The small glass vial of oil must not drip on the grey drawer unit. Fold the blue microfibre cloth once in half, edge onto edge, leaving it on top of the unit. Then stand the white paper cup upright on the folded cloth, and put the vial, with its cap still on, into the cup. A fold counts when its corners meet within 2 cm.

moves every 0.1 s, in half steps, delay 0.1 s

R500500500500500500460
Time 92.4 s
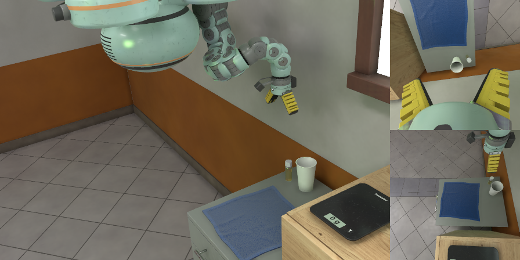C527 R556667602500600500453500588087e516620600

R490508499500506500460
R476520496500514497460e473522504
R459536493499524496500e453540513
R448546491497532494460e439546522
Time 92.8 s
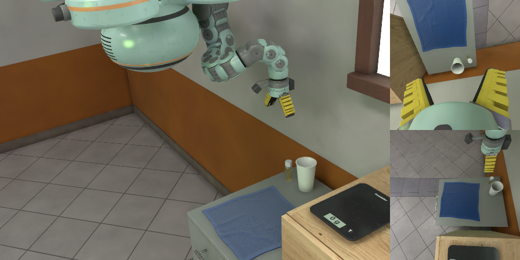C527 R552671601501600500462501592077e511624601

R443550489497538494460e432544529
R440552489499540493460e431542536
R442552488497538492465e434540542
R440552489499538493500e437538547
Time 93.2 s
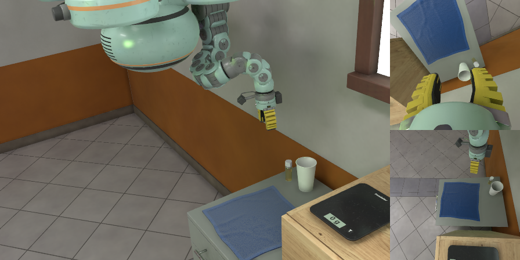C527 R540682599506600497488503599044e497633608

R440552489497538494500e442532547
R440552489496538493500e448532550
R440554489497538494500e452532551
R439552488499538493500e461536554
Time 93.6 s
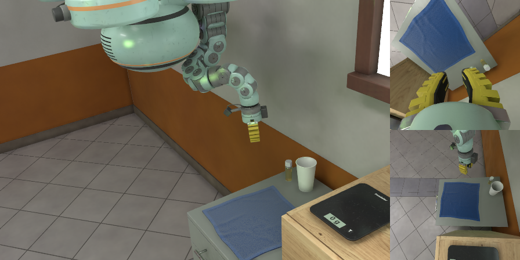C527 R529691597508599494512505599028e489638616

R439552488497538494500e465532553
R440552489496538493500
R439554491497538494500
R440552489497538494500
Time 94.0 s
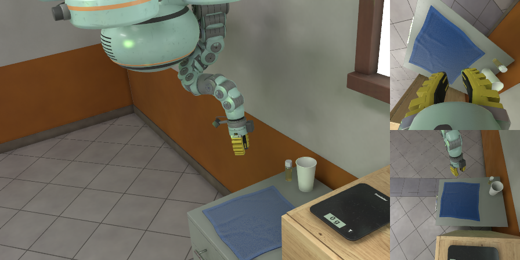C527 R515704595511599489542505591028e480645627

R440552486496538493500
R440552489496538493500
R439552491499540493500
R443552489499540493500
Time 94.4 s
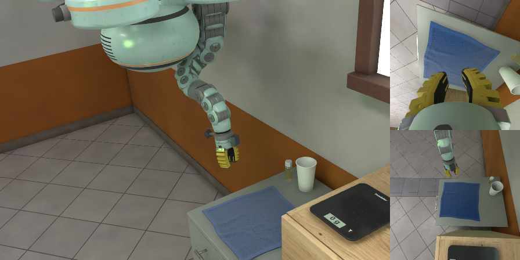C527 R502715593511598485565504576028e475650633

R443550486496538493500
R442552488496538493500
R442550488496538493500
R446548486497536494500
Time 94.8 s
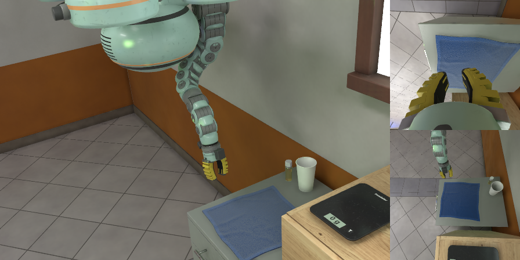C527 R490726590511597479583502555028e473655635

R453542491499532496500
R463534492499526496500
R479520496497516497500
R494506494
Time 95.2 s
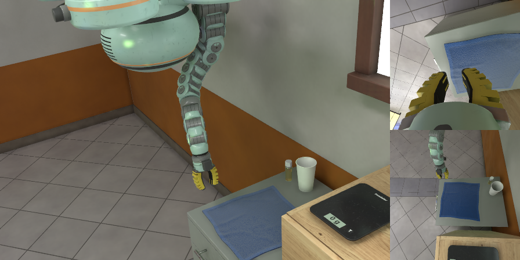C527 R482733589510597476592500539028e474658635

hold
R500500500
hold
R500506500
R501518499e501518499
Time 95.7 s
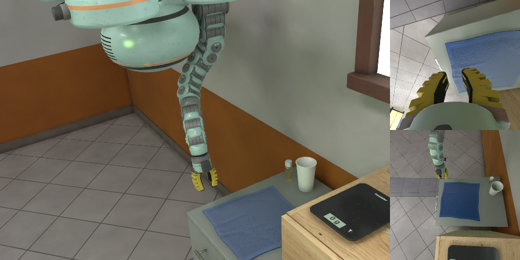C527 R482733589510597476592500539028e474659635

R501532499e501536499
R500546500e503548500
R499554501e506550497
R500550500e503546497
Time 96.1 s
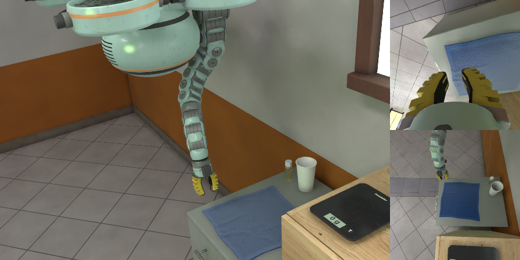C527 R482739589510597476592500539028e474665634

R503544500e501544499
R500540500e499542501
R499542501e500542500
R499538501e500540500
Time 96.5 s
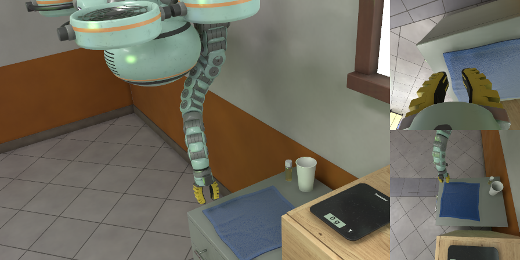C527 R482750589510597476592500539028e475676634

R501536501e500538500
R500530500e496534501
R500516500e494524503
R500504500
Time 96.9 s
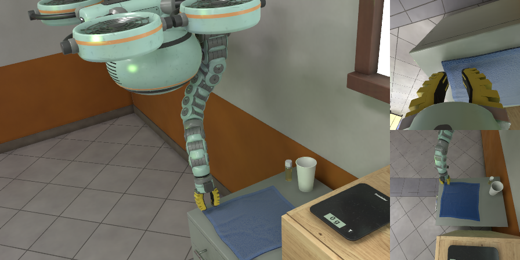C527 R482757589510597476592500539028e474683635

hold
hold
hold
hold
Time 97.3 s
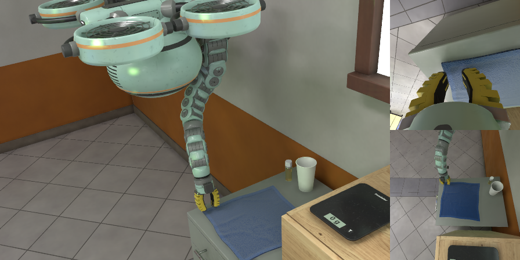C527 R482757589510597476592500539028e474683635

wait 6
R501504499
R504508499501500499500
R504512499
R503512500
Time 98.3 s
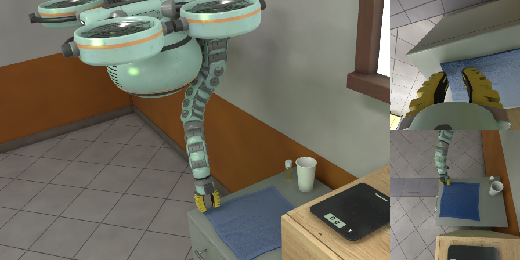C527 R482758588510597476592500539028e475684634

R501512501
R499512501
R499512501
R500512500
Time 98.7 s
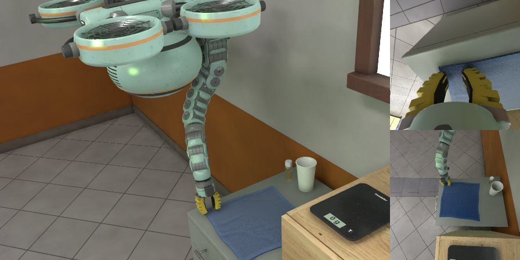C527 R483761589511597476592499539028e476685633

R500512500
R500500500
hold
hold
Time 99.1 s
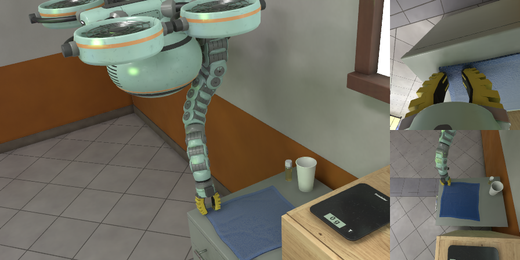C527 R482761589510597477592500539027e476685633

R500500500
hold
hold
R500504500500500500490
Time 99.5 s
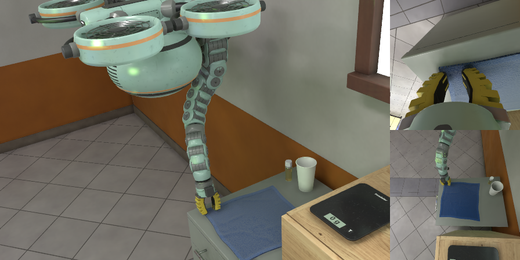C527 R483761589510597476592500539027e476685633

R500506500500500500490
R500506500500500500490
hold
R501506501500500500490
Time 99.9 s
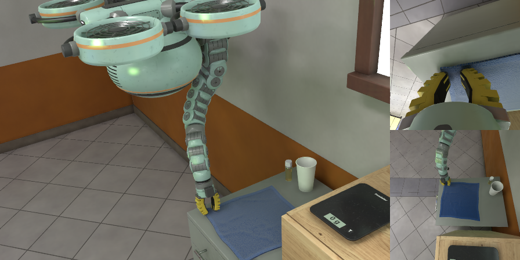C527 R482761588510597477592500539020e476685633

R501506501500500500490
R501506501500500500490
R499504501500500500490
hold
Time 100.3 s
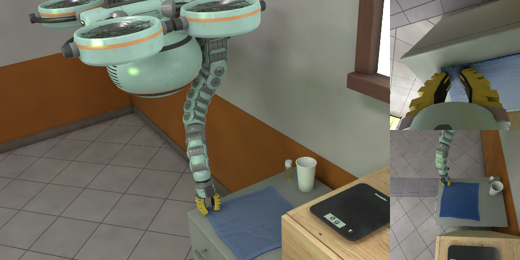C527 R483761588510597477592499539015e476685633

R499502501500500500492
R500502500500500500494
R500496500500500500495
R511476500503500503500
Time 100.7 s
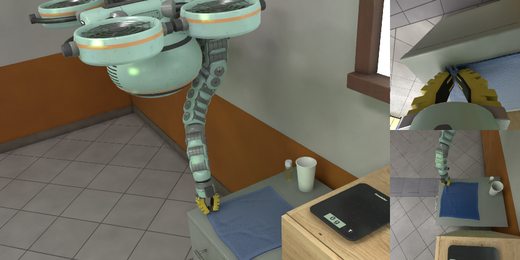C527 R483761589511597477592499539005e476685633

R521454501504500504500
R538434504507500504500
R548426508510500504500
R560428511510500504500
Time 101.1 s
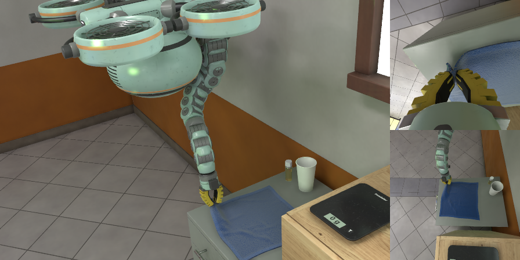C527 R490749589508598481592500539004e475679634

R569436518510500504500
R579448528511500503500
R585458533510500501500
R589468537509500503500
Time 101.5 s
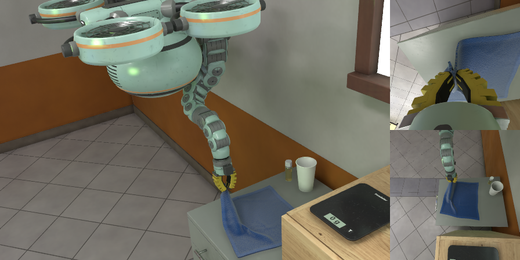C527 R505737594505599488592500539004e480677634

R591474539509500503500
R594486542509500503500
R592498543509500503500
R587518546510500504500
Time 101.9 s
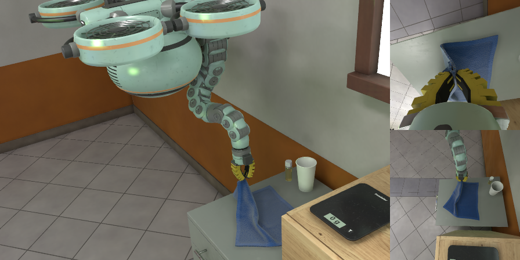C527 R523734603502600493592500539004e492680634

R578534543511500503500
R560540539510500504500
R540536531509500503500
R523520517
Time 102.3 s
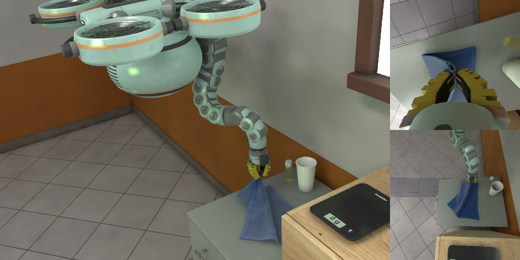C527 R536742611499600500592501539004e503684633

R509508506
hold
R499500499
hold
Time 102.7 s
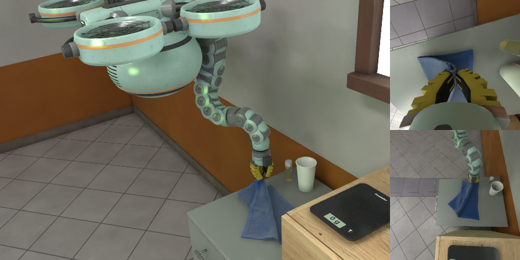C527 R537743612500600500592500539004e504684633

hold
hold
hold
R503518511
R506538523
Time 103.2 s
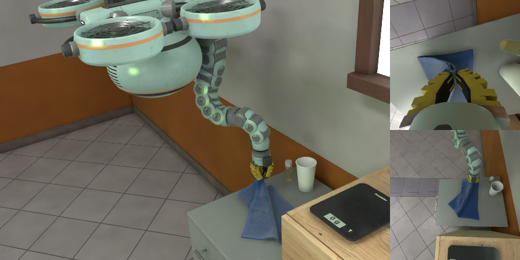C527 R537744612500600500592500539004e504685634

R505552530
R506554525499500499500
R503552520
R503542514
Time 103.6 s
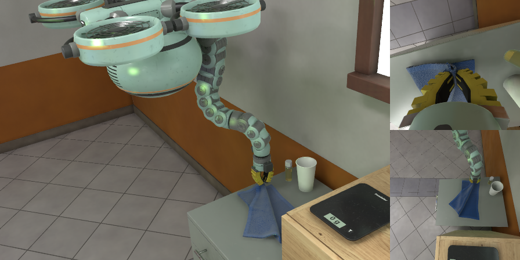C527 R538755617500600500592500539004e506688637

R500524508
hold
R499502501
hold
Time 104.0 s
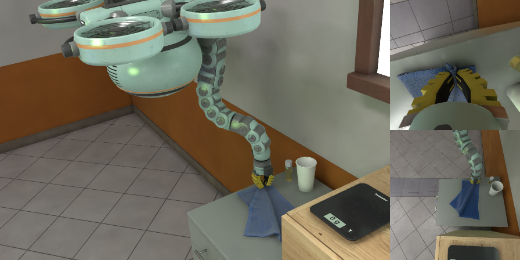C527 R538758618500600499592500539004e506689637

R500500500500500500517
hold
hold
hold
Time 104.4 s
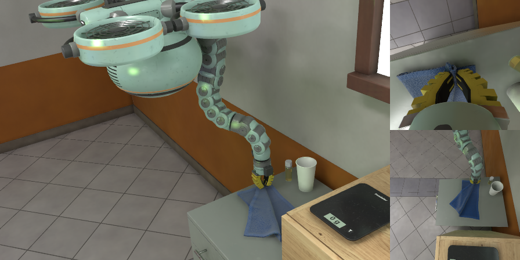C527 R538758618500600499592500539015e506689637

hold
hold
hold
hold
R497474492500500500503
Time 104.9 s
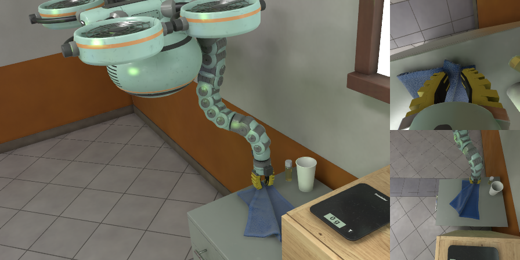C527 R538758618500600499592500539023e506689637

R493448479
R483446446496496499500
R474460415490494496500
R468474390487492493500
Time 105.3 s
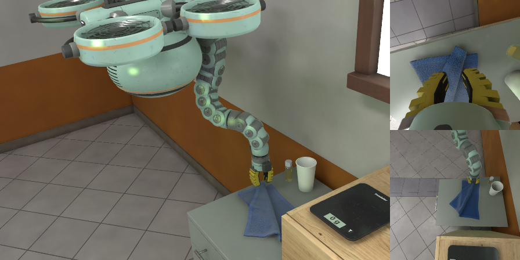C527 R535749608501600497591500541027e502686632

R466484386487492493500
R464490386489492494500
R465490387489492494500
R465488387487492493500
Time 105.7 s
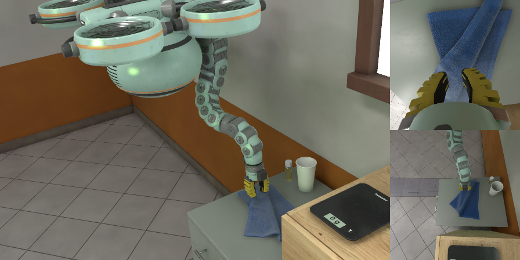C527 R528746585507599489589499546027e499682620

R464488389487492493500
R462490390487492496500
R466490394487494496500
R474492413490494496500
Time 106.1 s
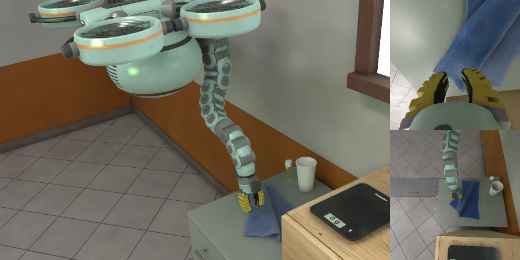C527 R521744562512598481586499551027e500678607

R481494437493496496500
R490496468496496499500
hold
hold
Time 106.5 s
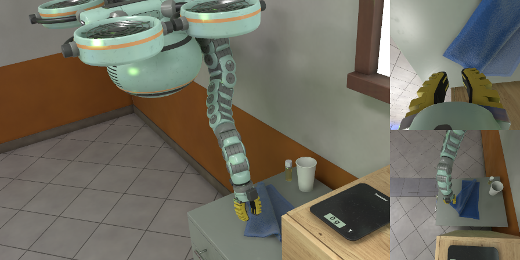C527 R518743553514597478585499553027e502675601

hold
hold
hold
R500506500
R500518500e500518500
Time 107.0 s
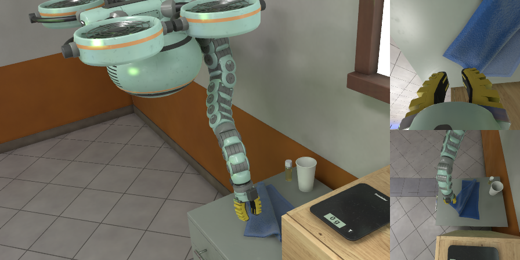C527 R518743554514597478585500553027e503675601

R500534500e500536500
R499548501e499550501
R500554500e503552500
R500552500e503550500
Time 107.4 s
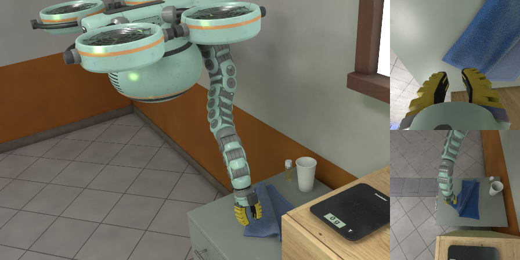C527 R518750554514597478585500553027e503681601

R500542500e496548501
R499526501e494532503
Re497512500
R501500499
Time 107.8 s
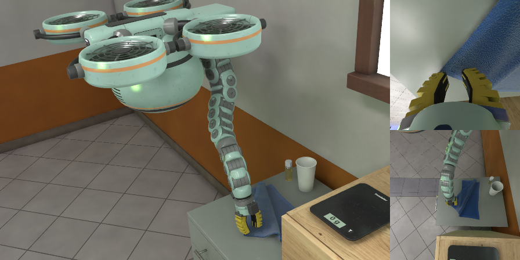C527 R518758554514597478585500553027e502691601

hold
hold
R499502499
R499504496
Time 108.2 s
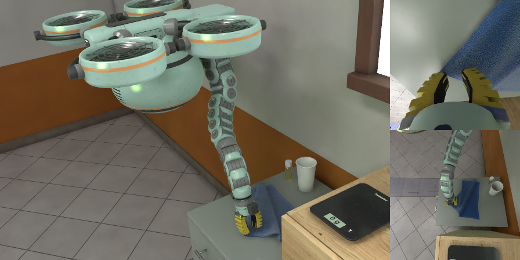C527 R518758554514597478585500553027e503690601

R496506493
R496510496500502500500
R499512499
R501512501
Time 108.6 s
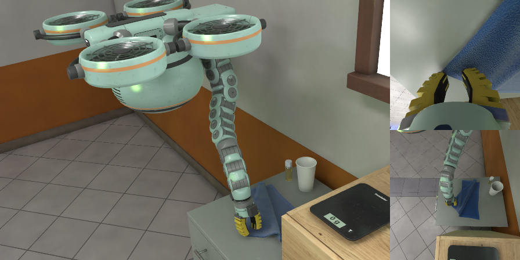C527 R517760553514597478585500552027e504691600

R503512500
R500512500
R500500500
hold
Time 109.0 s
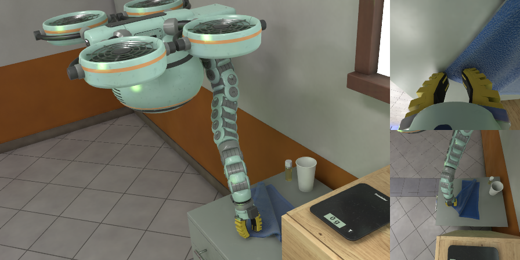C527 R518761552514597478585500552027e505690599

hold
R500502503
hold
hold
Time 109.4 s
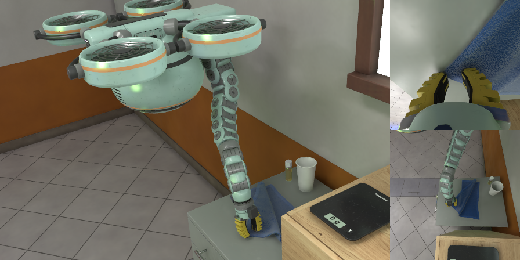C527 R518761553514597478585500552027e505691600

hold
R499504501500500500490
R499506501500500500490
R499506501500500500490
hold
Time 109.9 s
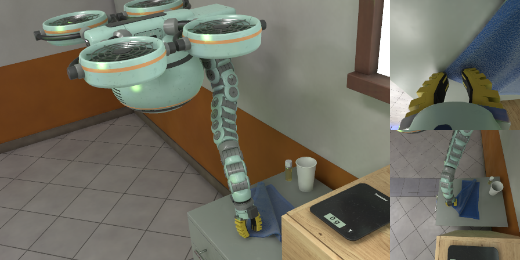C527 R518761553514597478585500552027e505691600

R499506501
R499506501500500500490
R499506501500500500490
R499506501500500500490
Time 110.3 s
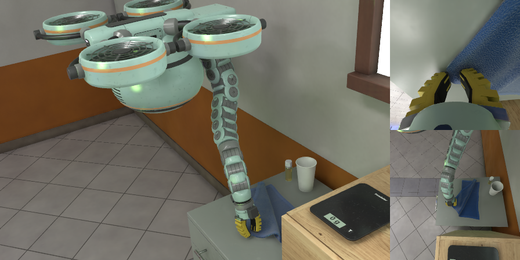C527 R518761553514597478585500552019e505691600

R499504501499500501490
R497504503499500501491
R497502503500500500494
R499498501500502500494
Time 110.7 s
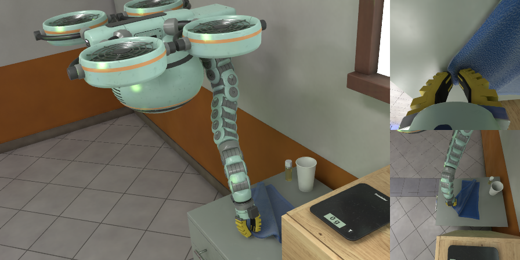C527 R518761553514596478585500552012e505691600

R501482504500508494494
R509462508498516487500
R516446510498524482500
R523440511497528477500
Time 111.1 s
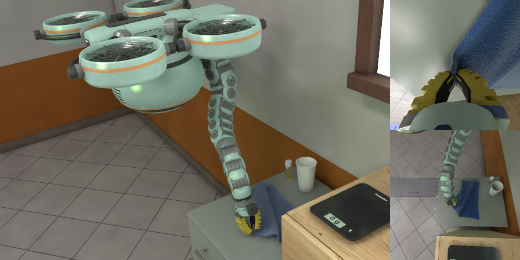C527 R519756554517596476589496546005e498690604

R537434514500530475500
R548432517500530475500
R562440514497530475500
R571452511497532475500
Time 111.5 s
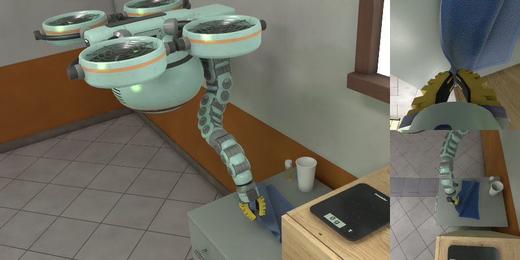C527 R525745556526592471594483529004e494689607

R578466509498532473500
R579478505500530475500
R583494503500530475500
R585506499498530476500
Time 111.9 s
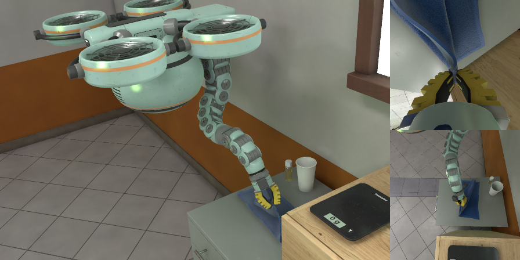C527 R543737559535586462593465506004e501691611

R581514498497530475500
R569520498497530477500
R558518498497526480500
R544516498498518484500
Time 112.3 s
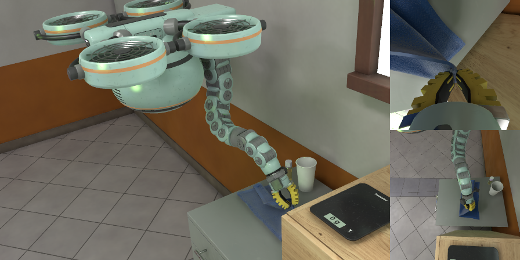C527 R558740558539579453586450487004e512695614

R524510498497510492500
hold
hold
hold
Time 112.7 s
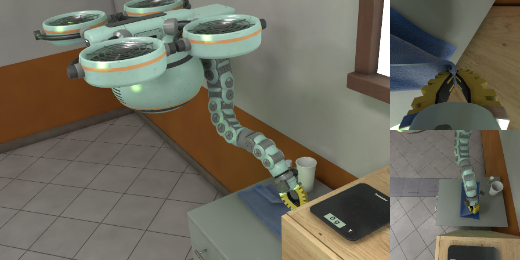C527 R563742558540577450582445482004e515697615

hold
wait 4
R513516493
R525532486501500499500
R532544484
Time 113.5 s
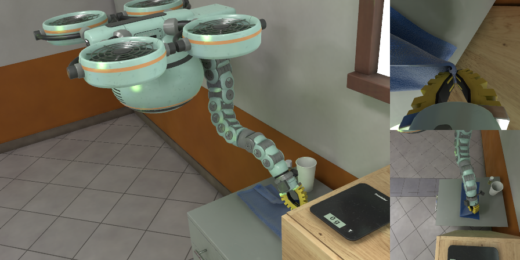C527 R564744557540576450582445482004e518697614

R531548486
R523548491
R515538493
R508524497
